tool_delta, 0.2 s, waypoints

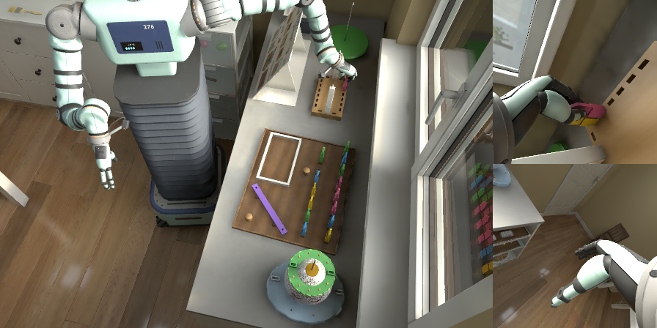R -453 1111 652, 0 100 0, 3 0 -100, 81, tips 13 -10 103, 18 89 104, 3 90 105. L 389 1310 1211, 13 96 26, -96 6 26, 6, tips 13 -28 104, 18 -47 106, 3 -47 105. Base. Camera 1405, -2 85 52, 100 3 0

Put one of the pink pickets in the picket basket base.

R500501500t500500500 L497499491500500500508t500505500i500494500m500494500 B500500499
